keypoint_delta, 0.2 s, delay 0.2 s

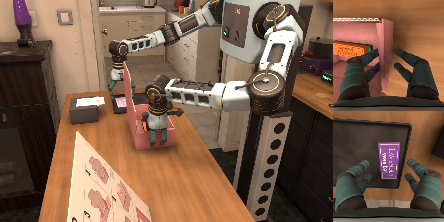R -206 514 1179, 0 100 0, -95 0 -30, 78, tips 18 -47 131, 19 47 131, -19 48 131, -19 -49 131. L -34 523 816, -7 96 25, 24 26 -93, 28, tips 18 22 131, 19 -22 131, -19 -22 131, -19 21 131. Base. Camera 570, 1 45 89, 100 -1 0

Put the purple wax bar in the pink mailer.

R497526499485499496514499505t500508500i500492500m500494500r500506500 L500500500501501496499499504t500500500i500500499m500500500r500500500 B500500500
